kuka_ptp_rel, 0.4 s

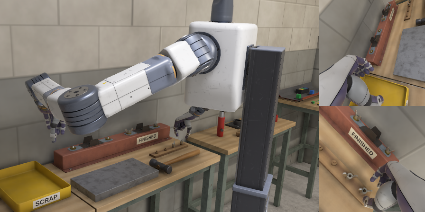R joints 7 88 -72 113 -23 -31 116, 315 -448 65, 0 0 -100, 99 -13 0, 24, tips 15 20 124, 15 74 125, 7 44 74, -10 40 66, -21 39 59. L joints 52 56 -59 95 92 -60 -40, 541 235 238, 0 0 -100, -39 92 0, 64, tips 15 -8 124, 21 -86 126, 4 -86 126, -13 -86 122, -28 -88 109. Torso joints 858. Base. Camera -238 1145 669, 38 -89 -26, -91 -41 5

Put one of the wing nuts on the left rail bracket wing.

R: PTP_REL {A1 -0.88, A2 -4.61, A3 -0.07, A4 -5.30, A5 -2.96, A6 0.68, A7 1.41}
R: GRIP(14.3)
R: SET_thumb({thumb_x 0.0, thumb_y 7.3, thumb_z 0.0})
R: SET_index({index_x -0.6, index_y -7.4, index_z 0.1})
